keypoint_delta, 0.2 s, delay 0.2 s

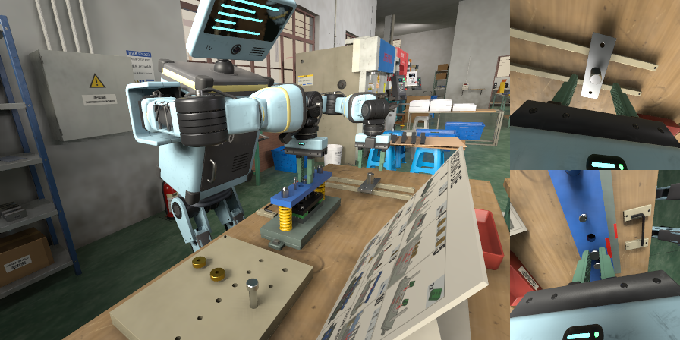R 133 242 709, 0 100 0, -81 0 59, 17. L 420 283 929, 0 100 0, 81 0 -59, 62. Base. Camera 377, -2 28 96, 100 6 0

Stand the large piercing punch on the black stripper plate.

R500501500508500494492500506 L500500500 B500500500
